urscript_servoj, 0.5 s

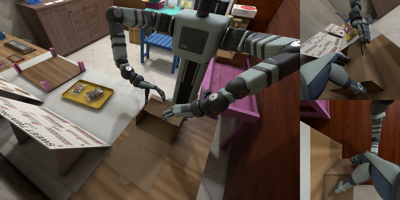R joints 111 33 25 105 -38 -22 -134, 473 -29 857, 46 59 -67, -47 80 38, 81, tips 13 -9 104, 17 87 105, 3 87 105, -10 88 102. L joints 114 41 50 96 17 -27 -82, 519 100 872, -9 -19 -98, -41 90 -14, 81, tips 13 9 103, 18 -88 104, 3 -89 105, -10 -89 103. Torso joints 649. Base. Camera 911 186 1380, -60 -33 -73, -51 86 3
servoj([1.9355, 0.5750, 0.4333, 1.8318, -0.6652, -0.3763, -2.3361]) # right
rq_move(0) # right
set_thumb([0.013, -0.009, 0.104]) # right
set_index([0.017, 0.087, 0.105]) # right
set_middle([0.003, 0.087, 0.105]) # right
set_ring([-0.010, 0.088, 0.102]) # right
servoj([1.9876, 0.7078, 0.8788, 1.6757, 0.2949, -0.4690, -1.4341]) # left
rq_move(0) # left
set_thumb([0.013, 0.009, 0.103]) # left
set_index([0.018, -0.088, 0.104]) # left
set_middle([0.003, -0.089, 0.105]) # left
set_ring([-0.010, -0.089, 0.103]) # left
set_torso([0.649])
set_base([0.000, 0.000, 0.0000])

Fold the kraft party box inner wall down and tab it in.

servoj([1.9311, 0.5729, 0.4343, 1.8292, -0.6662, -0.3750, -2.3369]) # right
rq_move(1) # right
set_thumb([0.013, -0.008, 0.104]) # right
set_index([0.017, 0.088, 0.105]) # right
set_middle([0.004, 0.087, 0.105]) # right
servoj([1.9819, 0.7017, 0.8744, 1.6543, 0.2791, -0.5044, -1.4688]) # left
set_thumb([0.012, 0.010, 0.103]) # left
set_index([0.018, -0.089, 0.105]) # left
set_middle([0.003, -0.087, 0.105]) # left
set_base([0.000, 0.000, 0.0001])
